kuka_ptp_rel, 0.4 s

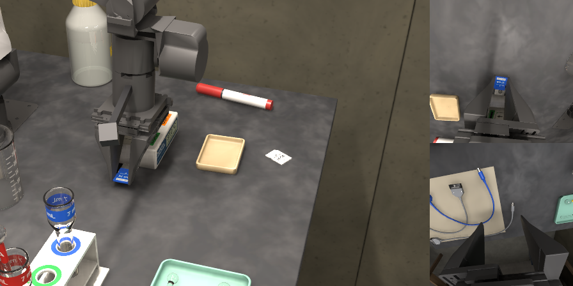R joints -1 26 71 84 87 -3, 399 -297 127, -1 5 -100, -4 100 5, 75. L joints 2 1 128 53 85 92, 307 235 24, -3 -8 -100, -100 -1 3, 23. Camera 604 -421 579, -20 79 -57, 97 26 2

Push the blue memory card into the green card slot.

L: PTP_REL {A1 -15.71, A2 5.89, A3 -3.62, A4 4.77, A5 -17.83, A6 -17.55}
L: GRIP(21.7)
